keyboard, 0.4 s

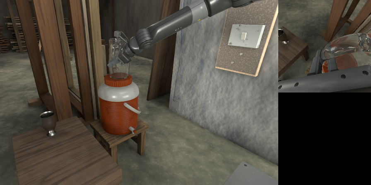R -142 203 825, -75 59 30, 10 -36 93, 15. Camera 884, 1 40 92, 100 -2 0

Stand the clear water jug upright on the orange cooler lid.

> z20
